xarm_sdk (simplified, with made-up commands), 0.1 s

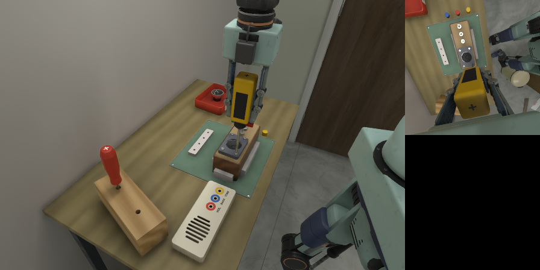R 348 -114 218, -1 0 -100, -98 21 1, 41. Camera 345 359 525, 15 -76 -64, -98 -21 2
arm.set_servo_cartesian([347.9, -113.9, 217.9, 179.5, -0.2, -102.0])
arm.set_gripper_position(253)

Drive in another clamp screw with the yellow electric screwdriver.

arm.set_servo_cartesian([347.9, -113.9, 219.9, 179.5, -0.2, -99.0])
arm.set_gripper_position(173)
